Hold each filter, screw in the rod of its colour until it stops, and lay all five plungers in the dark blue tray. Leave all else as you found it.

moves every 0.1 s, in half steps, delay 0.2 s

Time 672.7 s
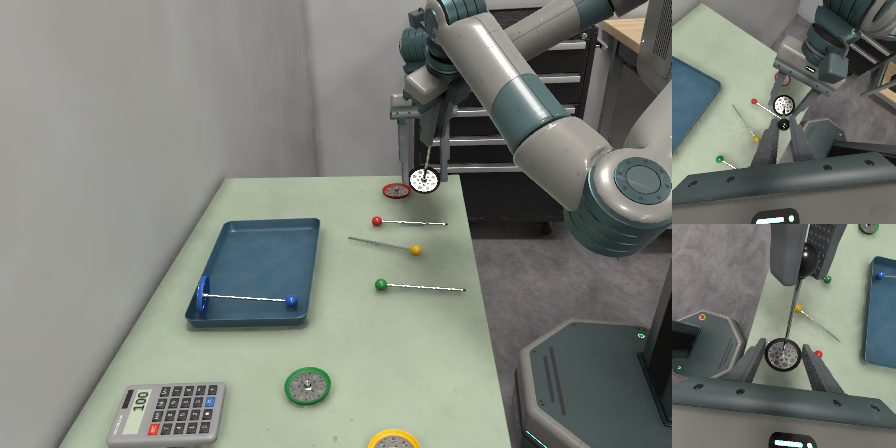C531 R535628493500592461400499498066e580597585 L536598479497587549587478544020e576580382

R504498502502490496500 L503498503497626572500
R503498503502490496500 L503498503497626572500
R503498503500492494500 L503498503497626572500
R503498503500492494500 L503498503497626572500
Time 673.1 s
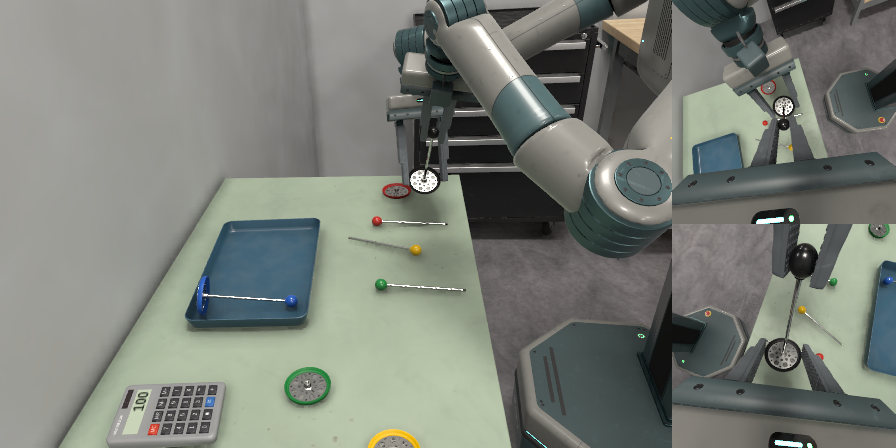C531 R535629493504592461400501492066e579596584 L536598479497587550594518473020e577581382

R504498502500492494500 L503496503497626572500
R501496501500492494500 L503496503498626574500
R503498500500492494500 L504496502498626574500
R503498500500494494500 L504496502498626574500
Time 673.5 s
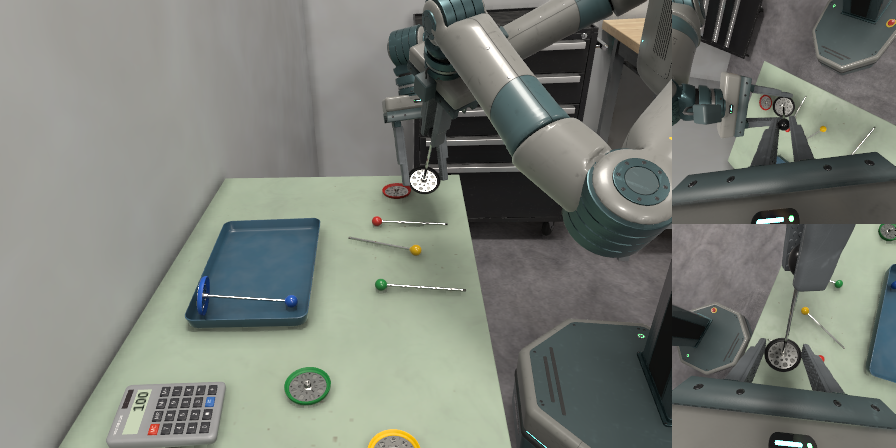C531 R535629493509592462401504487066e578594583 L536598479498587549538546420020e576581382

R503498500500494494500 L504498502497626572500
L503498503497626572500
L503496503497622569500
L503496503499590551500
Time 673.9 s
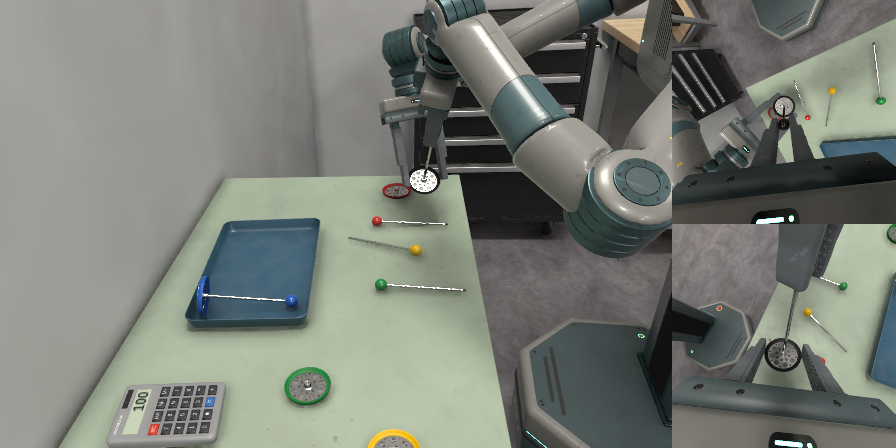C531 R535629493513592463402506482066e577593582 L536598479497587549456543421020e576581382

L506496503499550528500
L506498503501518510500
hold
hold
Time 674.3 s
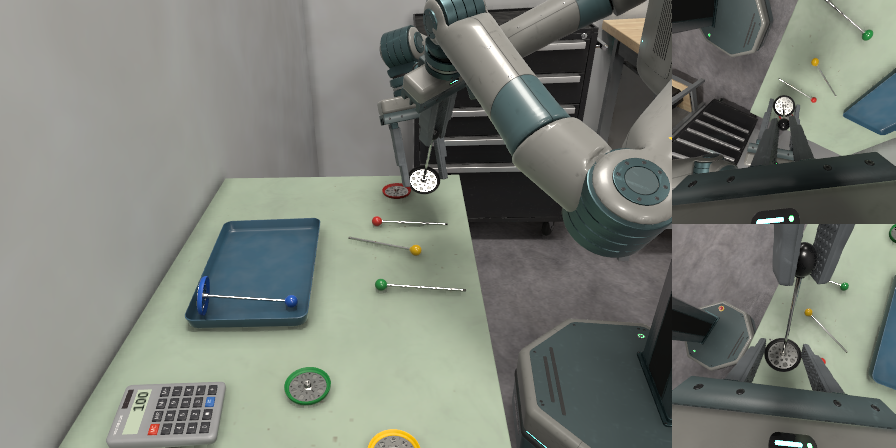C531 R535628493514592463402507482066e577593581 L536598479497587549415524453020e576581382

hold
L503496503500502500513
hold
hold
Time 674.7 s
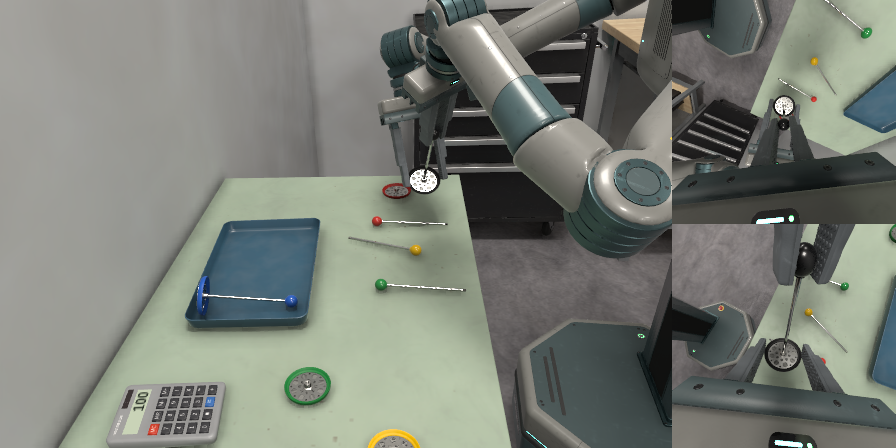C531 R535629493514592463402507482066e577593581 L536598479497587549415523453024e577581382

hold
R504498502 L503498500500480489500
L503498500502442468500
L503498500504406446500
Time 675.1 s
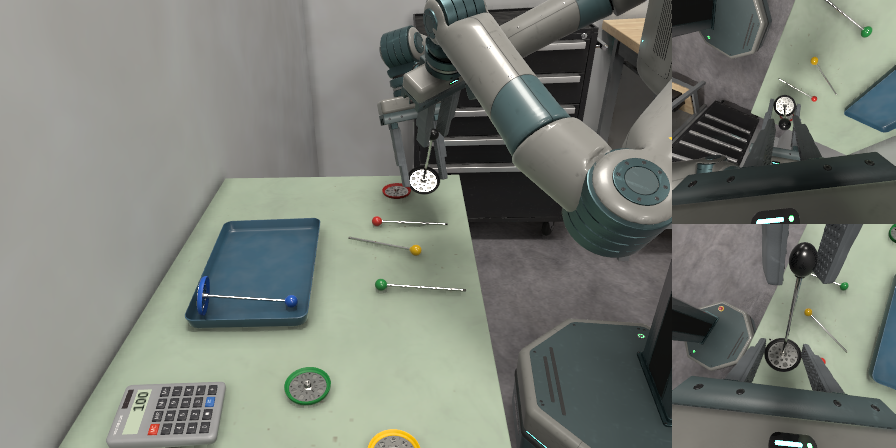C531 R535629493514592463402507482066e577593581 L536598479497587549414523454033e576581382

R503498503499502501500 L503498503505384432500e500508506
R501498501500506503500 L503498503505376429500
R501498501498508504500 L503498503503374428500
R501498501500510506500 L504498502503374428500
